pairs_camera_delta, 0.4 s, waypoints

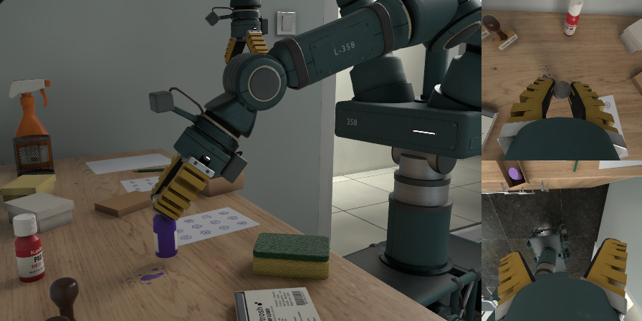R 13 -231 1041, 2 97 23, -56 -18 81, 87. L -98 54 571, -59 81 2, -27 -22 94, 22. Camera 268, -2 -97 -23

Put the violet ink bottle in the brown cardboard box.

R: position x=+0 y=+0 z=+0 | L: position x=+7 y=-64 z=+59 rotation rx=+0.0 ry=+0.1 rz=+0.0 grip=-6
